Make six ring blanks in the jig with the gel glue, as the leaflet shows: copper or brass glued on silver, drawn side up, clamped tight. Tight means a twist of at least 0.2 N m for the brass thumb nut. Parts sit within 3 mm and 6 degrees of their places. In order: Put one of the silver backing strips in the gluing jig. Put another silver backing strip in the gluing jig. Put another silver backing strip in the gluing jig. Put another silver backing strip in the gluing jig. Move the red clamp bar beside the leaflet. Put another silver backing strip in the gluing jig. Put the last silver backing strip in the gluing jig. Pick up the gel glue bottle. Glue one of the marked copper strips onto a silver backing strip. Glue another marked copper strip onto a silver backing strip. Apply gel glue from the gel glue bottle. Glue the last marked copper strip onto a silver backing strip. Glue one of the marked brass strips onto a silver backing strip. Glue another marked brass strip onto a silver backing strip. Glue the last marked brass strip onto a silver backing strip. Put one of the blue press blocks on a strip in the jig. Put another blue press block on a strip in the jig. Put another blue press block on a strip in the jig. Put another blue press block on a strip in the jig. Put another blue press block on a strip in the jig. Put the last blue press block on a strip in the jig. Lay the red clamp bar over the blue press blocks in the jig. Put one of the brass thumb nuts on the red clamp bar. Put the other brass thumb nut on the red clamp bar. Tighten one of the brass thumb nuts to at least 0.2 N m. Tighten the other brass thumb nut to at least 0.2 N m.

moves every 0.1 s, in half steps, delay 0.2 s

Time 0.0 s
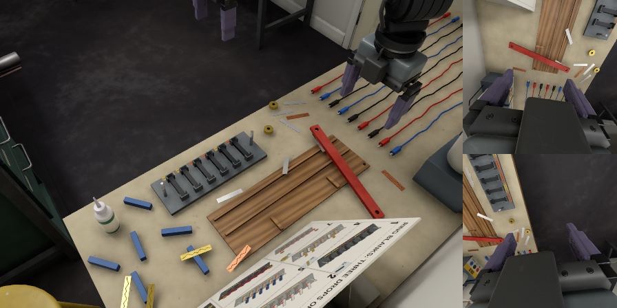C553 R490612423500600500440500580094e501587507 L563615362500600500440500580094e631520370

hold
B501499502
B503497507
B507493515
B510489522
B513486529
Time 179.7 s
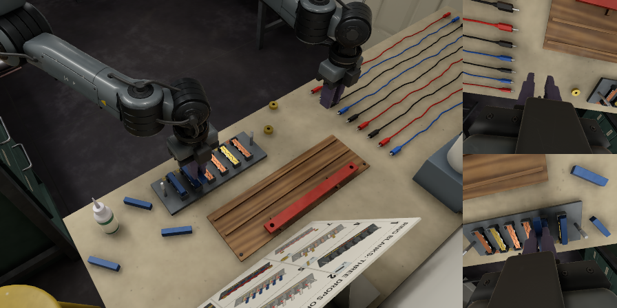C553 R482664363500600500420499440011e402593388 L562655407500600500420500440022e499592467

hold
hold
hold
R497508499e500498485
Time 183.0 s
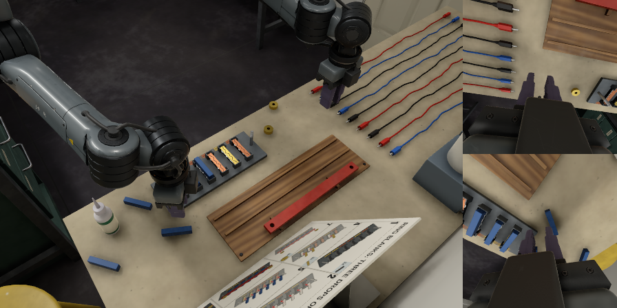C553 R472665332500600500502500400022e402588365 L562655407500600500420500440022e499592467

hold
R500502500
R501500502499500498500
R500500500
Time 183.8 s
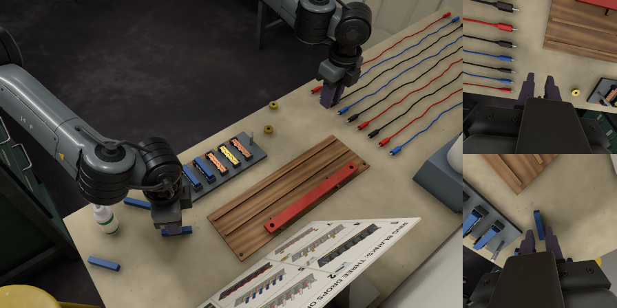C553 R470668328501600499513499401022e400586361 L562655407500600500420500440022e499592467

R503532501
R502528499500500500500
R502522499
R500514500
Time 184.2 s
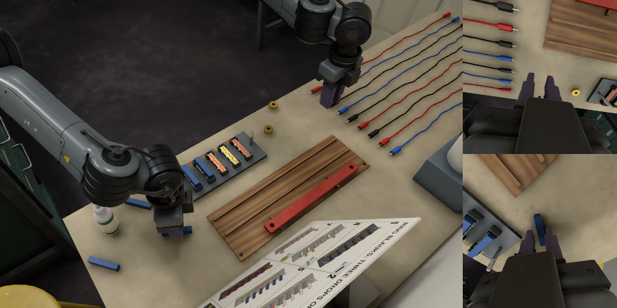C553 R470675329500600500513500401022e401586360 L562655407500600500420500440022e499592467

hold
hold
hold
R500500500500500500478
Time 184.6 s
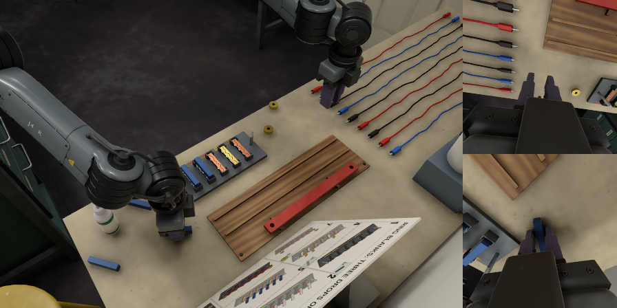C553 R470677329500600500513500401022e401586360 L562655407500600500420500440022e499592467

hold
hold
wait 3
R500492500
R500476500
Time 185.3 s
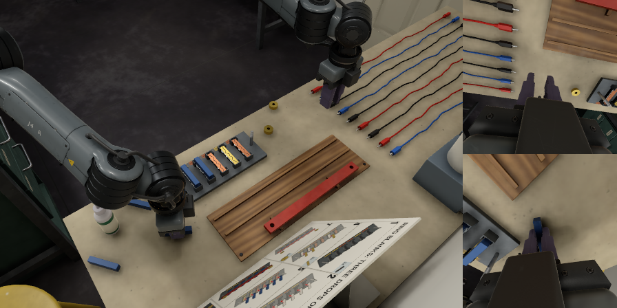C553 R470677328500600500513500401011e401586360 L562655407500600500420500440022e499592467

R503458507500508500500
R507444516501520502500
R519446538501534502500
R532462562500548500500
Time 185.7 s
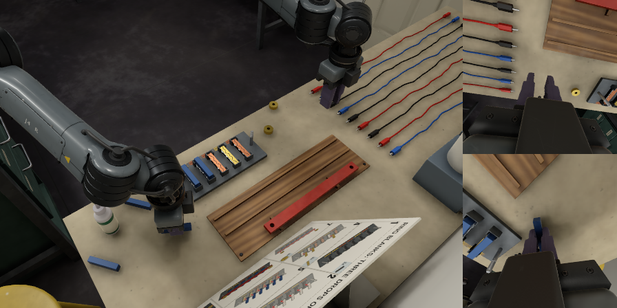C553 R471670330500600500509500400011e401587363 L562655407500600500420500440022e499592467

R541480583500556500500
R544494590500558500500
R544500590500558500500
R544500590500558500500
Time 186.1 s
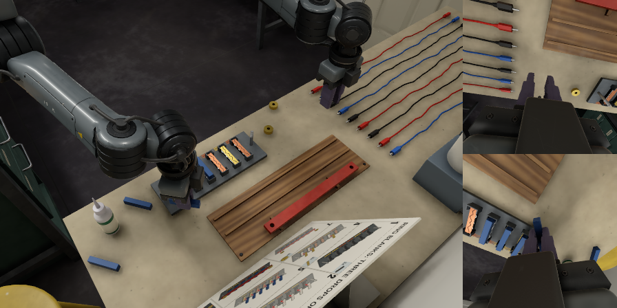C553 R478663344500600500472500404011e405592379 L562655407500600500420500440022e499592467

R543502588500556500500
R541506583500552500500
R531510565500542500500
R521514543499530498500
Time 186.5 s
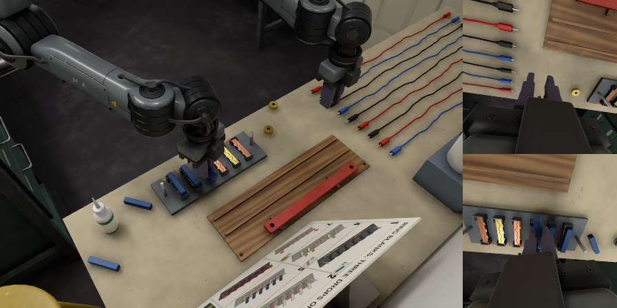C553 R487663364499600500434499425011e406593387 L562655407500600500420500440022e499592467

R510512524499518498500
R504506509
hold
hold
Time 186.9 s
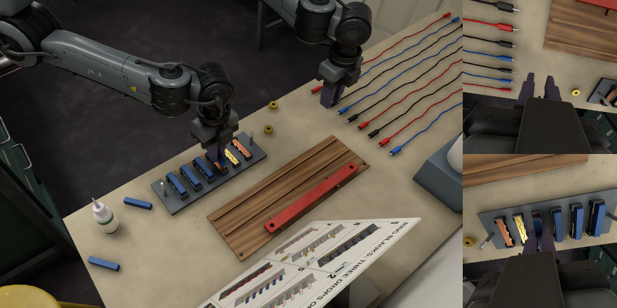C553 R491666372500600499420499440011e406593388 L562655407500600500420500440022e499592467

R499508498502498499500
R499516498
R499518498
R502516499
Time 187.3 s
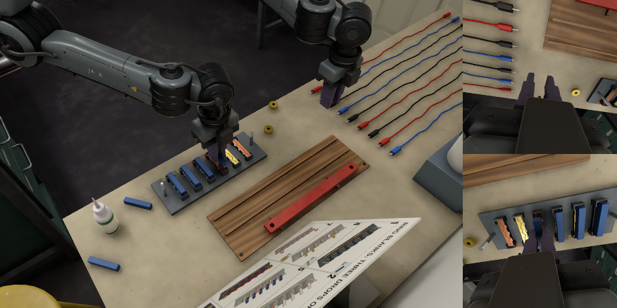C553 R491667372500600500420500440011e406593387 L562655407500600500420500440022e499592467

R500514500
R500512500
hold
hold
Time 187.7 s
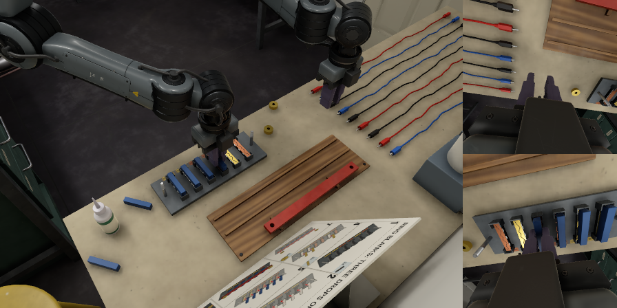C553 R491671372500600500420500439011e407593386 L562655407500600500420500440022e499592467

hold
R500500500500500500514
R500500500500500500511
hold
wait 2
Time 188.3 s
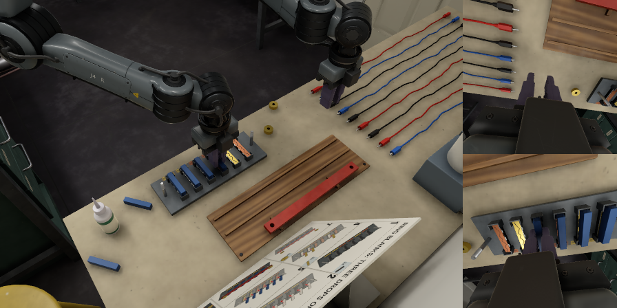C553 R491671372500600500420500440012e407593386 L562655407500600500420500440022e499592467

hold
R500492500
R500476500
R497458493
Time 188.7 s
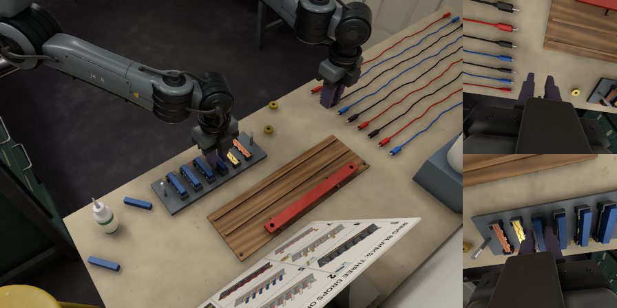C553 R491671372500600500420500439022e407593386 L562655407500600500420500440022e499592467

R490444478500496500500
R477452453500490500500
R461476427500482500500
R453496409498478501500
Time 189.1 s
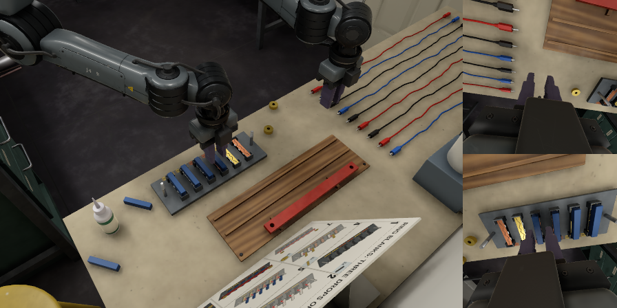C553 R490661369501600500422501438022e405593391 L562655407500600500420500440022e499592467

R451502404498476501500
R452500405498476501500e502498469
R453500407497476499500
R447500410497476499500
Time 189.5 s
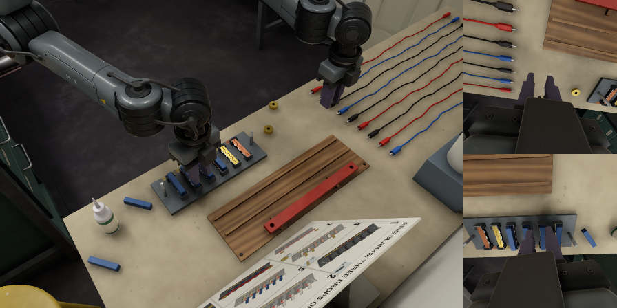C553 R480660349501600500433500425022e405593387 L562655407500600500420500440022e499592467

R432500421500476500500
R423500434500476500500
R415502441497476499500
R410502445497476499500
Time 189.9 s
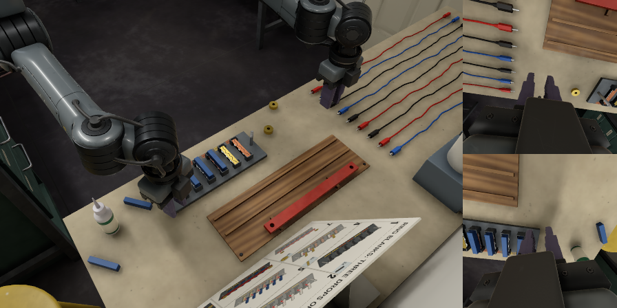C553 R467659330502600499449500414022e402593382 L562655407500600500420500440022e499592467

R407500447498476501500
R413512451498476501500e451490478
R423530455497478499500
R436540465499482498500
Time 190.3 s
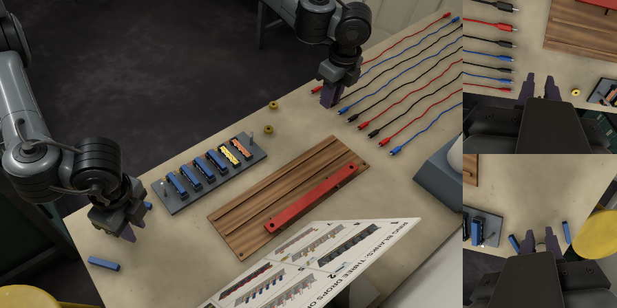C553 R447660318503600498466499406022e392591377 L562655407500600500420500440022e499592467

R456536474500488500500
R476526484
hold
R497502499498500501500
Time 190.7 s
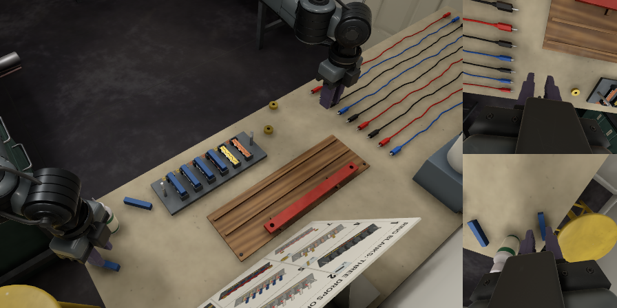C553 R435668310503600498477499403022e382588371 L562655407500600500420500440022e499592467

R500500500
hold
hold
R501512502503502501500
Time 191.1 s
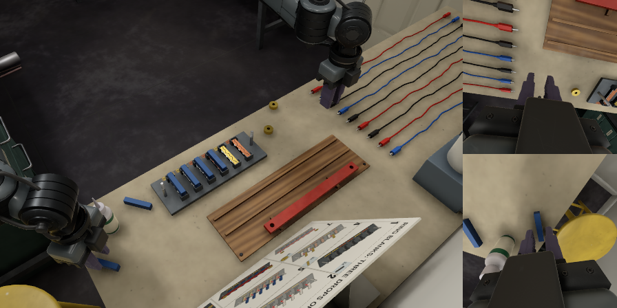C553 R434669310503600497477498403022e382588371 L562655407500600500420500440022e499592467

R501524502503504503500
R503530501503504503500
R503530501503504503500
R502524499
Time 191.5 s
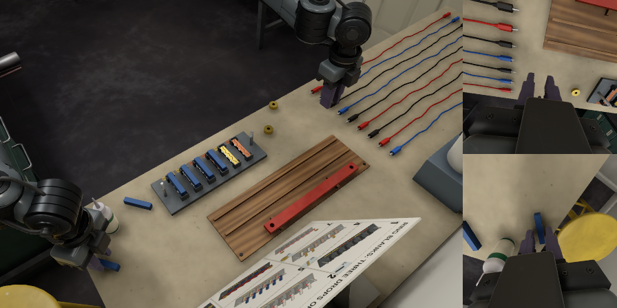C553 R434673310501600499475500403022e383587369 L562655407500600500420500440022e499592467

R500516500
R500508500
hold
hold
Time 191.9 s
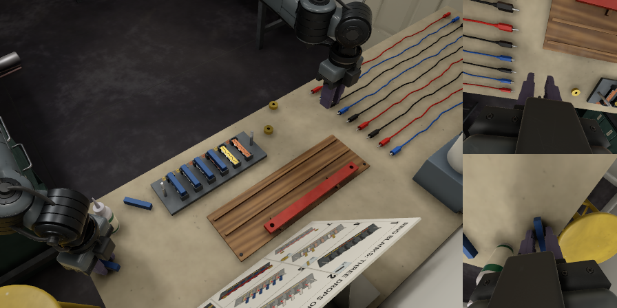C553 R435677310501600500474500403022e384587368 L562655407500600500420500440022e499592467

hold
R500500500500500500478
hold
R500500500
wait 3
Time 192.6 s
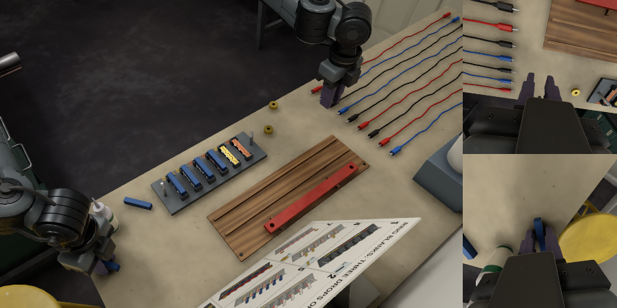C553 R435677310501600500474500403012e384587368 L562655407500600500420500440022e499592467

R500498500
R500484500
R500464500
R503440503500504500500
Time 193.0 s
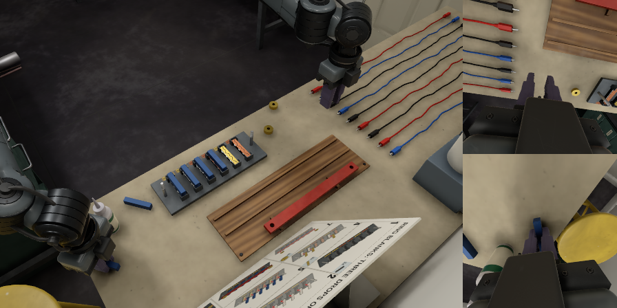C553 R435676310501600500474500403011e384587368 L562655407500600500420500440022e499592467

R508424509501510502500
R529424526503516501500e586528561
R549438546502518499500e620530594
R563468568501520502500e587520597
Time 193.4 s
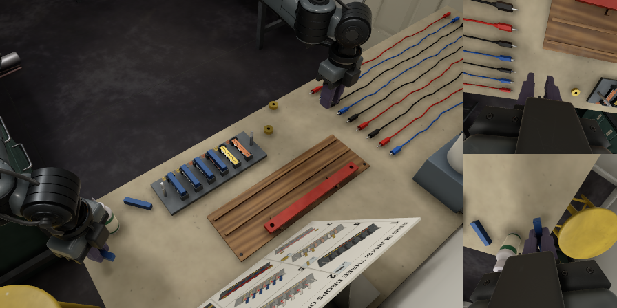C553 R437660312501600500467500405011e393591377 L562655407500600500420500440022e499592467

R569490577502520504500e529510577
R571496578501520502500
R575498576499520498500
R575500576499518498500
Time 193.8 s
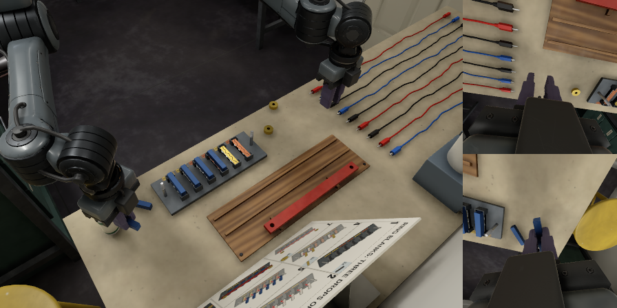C553 R452656329500600500453500412011e403593394 L562655407500600500420500440022e499592467

R575500576502518499500
R575500576502518499500
R575500576499520498500
R572500575499520498500
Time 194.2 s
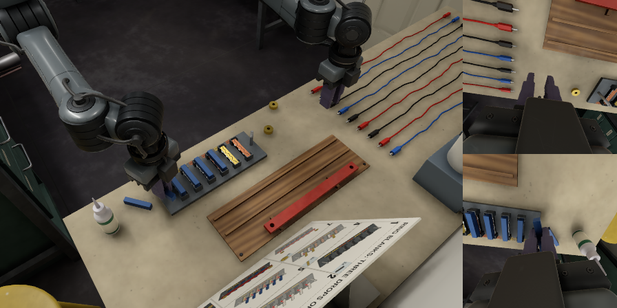C553 R468656346500600500441500419011e402594397 L562655407500600500420500440022e499592467

R572500575502518499500
R575502576502518499500
R574510574499518498500
R567526569499518498500
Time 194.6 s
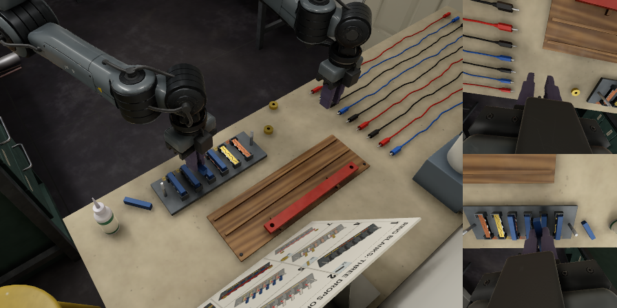C553 R485656363500600500430500429011e404594395 L562655407500600500420500440022e499592467

R560538561502518499500
R547538547502514499500
R531532530501508497500
R512518512
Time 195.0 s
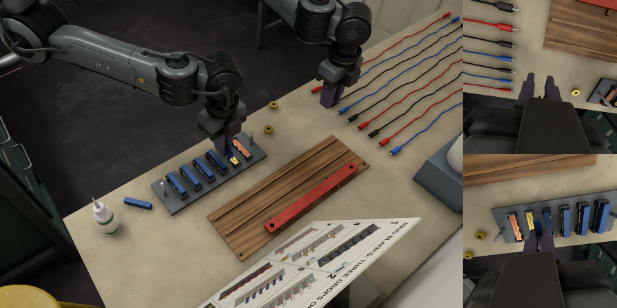C553 R497663377500600500421500439011e411593390 L562655407500600500420500440022e499592467

R502506504
R500500500500500500500
hold
R499502498
R498510496
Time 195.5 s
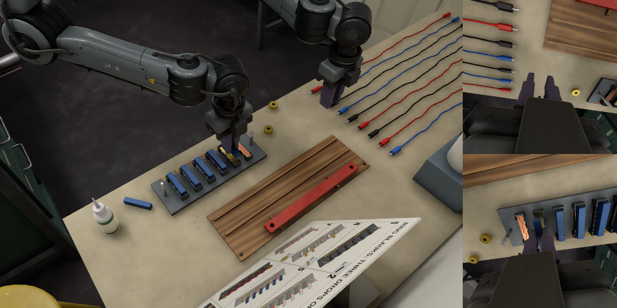C553 R499665378501600500420501440011e412593389 L562655407500600500420500440022e499592467

R498518496499500503500
R498518496
R502516499
R498516501
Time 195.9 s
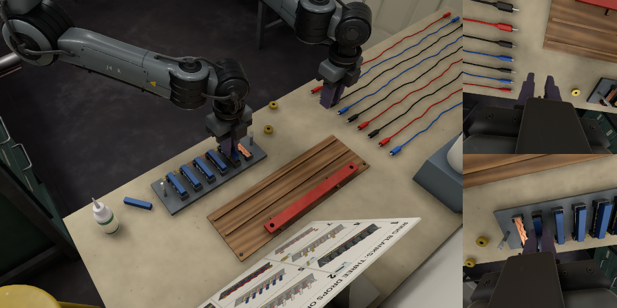C553 R499669378500600500420500440011e413592387 L562655407500600500420500440022e499592467

R500512500
R500506500
hold
R500500500
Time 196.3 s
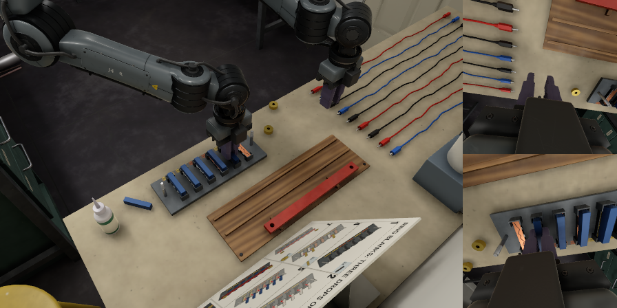C553 R499671378500600500420500440011e413592387 L562655407500600500420500440022e499592467

hold
R500500500500500500514
R500500500500500500511
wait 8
R500498500
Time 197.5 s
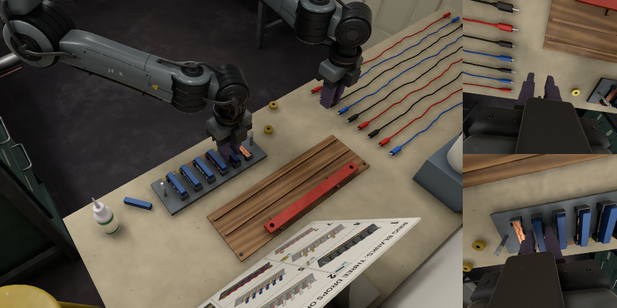C553 R499671378500600500420500440022e413592387 L562655407500600500420500440022e499592467

R500486500
R500472500
R495454498500494500500
R483440492500488500500
R460446474500482500500
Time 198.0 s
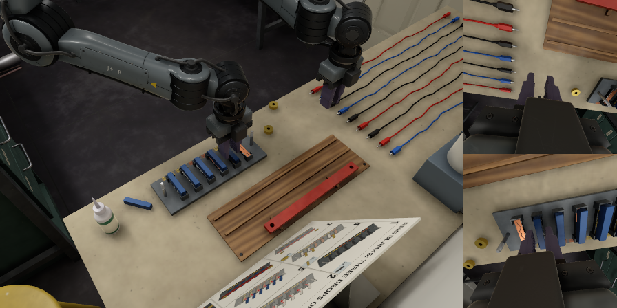C553 R499667378500600500421500439022e412593389 L562655407500600500420500440022e499592467

R436460458498476501500
R419480450498474501500
R416494449499474503500
R414500448499474503500e462500519
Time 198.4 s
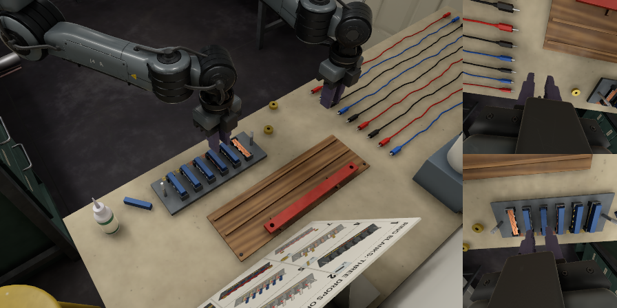C553 R489656371501600499431500428022e402594395 L562655407500600500420500440022e499592467

R416502448498474501500e467498519
R416502448498474501500
R416502449498474501500
R416504449498474501500
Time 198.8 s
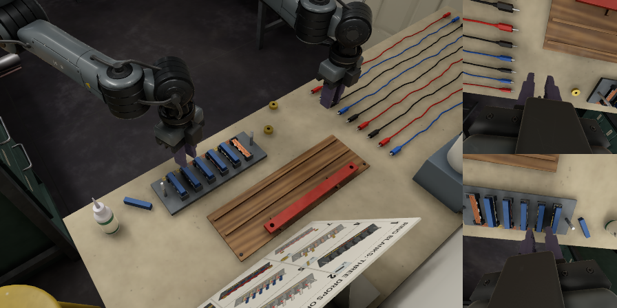C553 R470656359501600498447499415022e394593400 L562655407500600500420500440022e499592467

R421512450499474503500
R437532460498476501500
R457552471498478501500
R473552483499482503500
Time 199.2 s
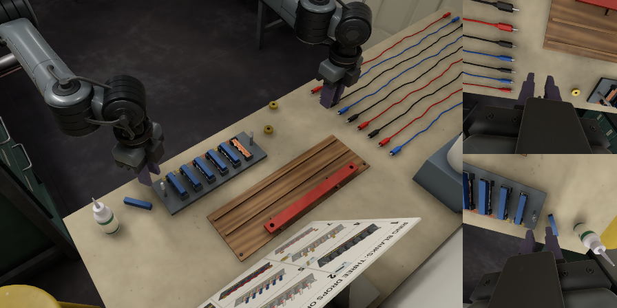C553 R453658348501600497465498407022e386592399 L562655407500600500420500440022e499592467

R491542495500490500500
R501524502499496498500
hold
R499500498500500500500
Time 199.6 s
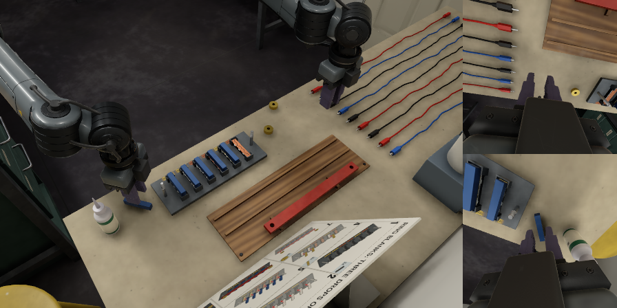C553 R448668345500600497475497403022e377590387 L562655407500600500420500440022e499592467

R500500500
hold
R500500500
R500512500503500501500
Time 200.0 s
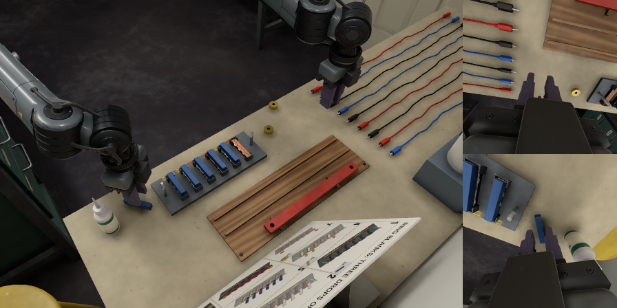C553 R448668345501600497476497403022e377590387 L562655407500600500420500440022e499592467

R502524499504502500500
R502530499504502500500
R500530500
R500524500
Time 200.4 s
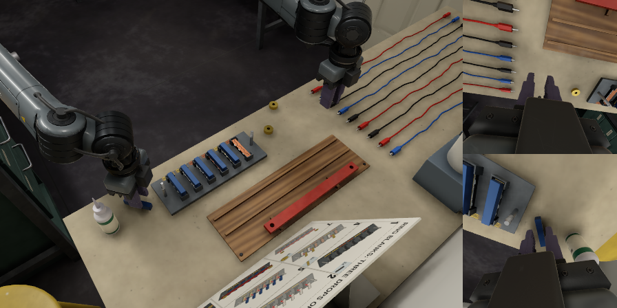C553 R448673345500600499475499403022e379590385 L562655407500600500420500440022e499592467

R500518500
hold
R500502500
hold
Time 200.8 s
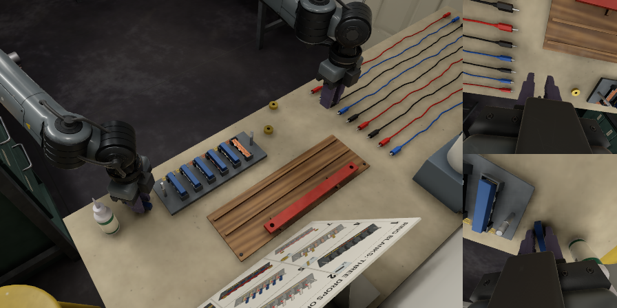C553 R448677345500600500475500403022e378589383 L562655407500600500420500440022e499592467

hold
R500500500500500500478
hold
hold
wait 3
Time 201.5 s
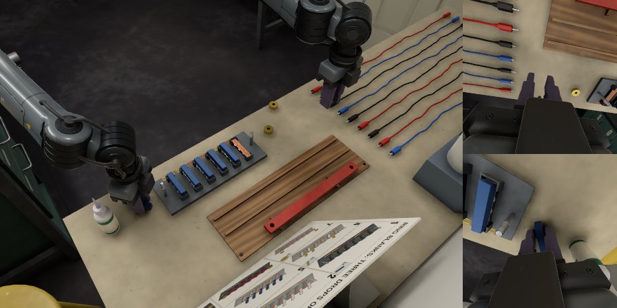C553 R448677345500600500475500403012e378589383 L562655407500600500420500440022e499592467

R500492500
R500476500
R503454503502504499500
R506430504502510499500
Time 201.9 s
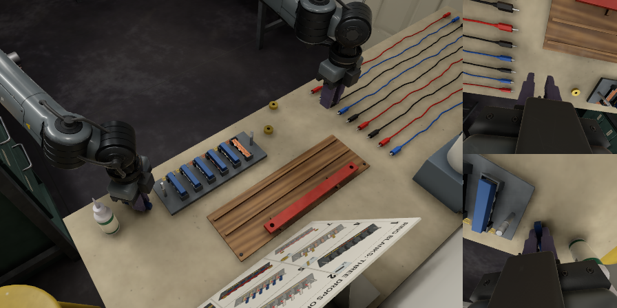C553 R448675345500600499475499403011e378590384 L562655407500600500420500440022e499592467

R520422511501516502500
R543428527499522503500
R567448543499524503500
R582476551501524502500
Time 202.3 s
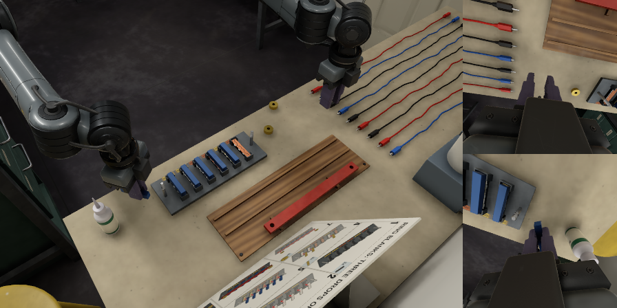C553 R451660347501600500466500406011e391593400 L562655407500600500420500440022e499592467

R591492552500526500500
R591498554500526500500
R592500556500524500500
R593500557501524497500
